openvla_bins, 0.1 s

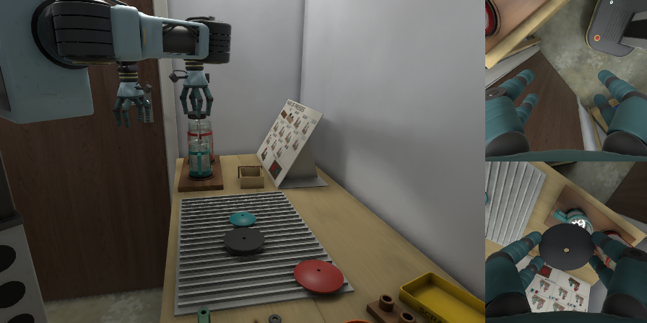R -157 -172 1047, 0 95 30, -65 -23 72, 61, tips 19 -38 131, 19 39 131, -19 40 131, -19 -39 131. L -384 -146 1086, 1 95 32, -44 29 -85, 80, tips 19 48 131, 19 -48 131, -19 -48 131, -19 48 131. Base. Camera 1201, -1 -95 -32

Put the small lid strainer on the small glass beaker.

127 129 134 128 129 128 105 128 128 128 128 128 128 128 128 128 128 128 128 128 128 128 128 128 128 184 128 128 128 128 128 128 128 128 128 128 128 128 128 128 128
